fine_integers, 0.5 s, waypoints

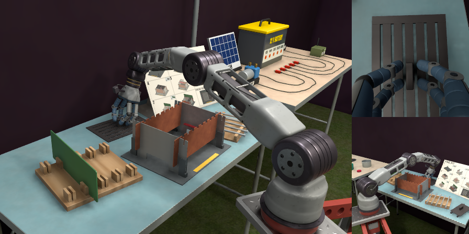R 599 -716 29, 35 13 -93, 36 -93 0, 22, tips 18 -19 146, 18 19 147, -18 19 146, -18 -19 147. Base. Camera 972 585 681, -39 -82 -42, -91 41 6
59896,-71615,2866,-29667,-5519,-5706,2181,1835,-1889,14632,1842,1892,14700,-1842,1927,14647,-1842,-1922,14672,0,0,0

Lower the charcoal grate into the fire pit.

59888,-71605,2880,-29667,-5518,-5699,714,1835,-1239,14631,1842,951,14611,-1842,1200,14652,-1842,-1150,14678,14,-5,-3
